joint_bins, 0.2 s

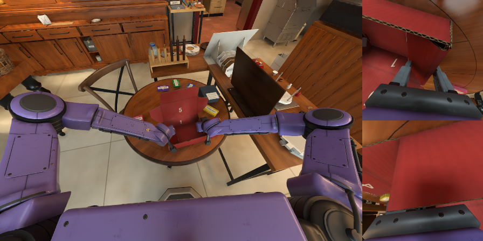R joints 90 48 58 116 -135 -59 103, 528 -148 29, 62 13 -78, -20 98 0, 7. L joints 103 24 54 119 -113 -72 149, 472 49 56, 55 -5 -84, -22 95 -20, 57. Torso joints 721. Base. Head -4 55. Camera 121 -5 660, 57 -4 -82, -7 -100 0

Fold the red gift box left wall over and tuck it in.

128 128 128 128 128 128 128 0 127 117 125 119 141 119 124 153 128 128 128 128 128 128
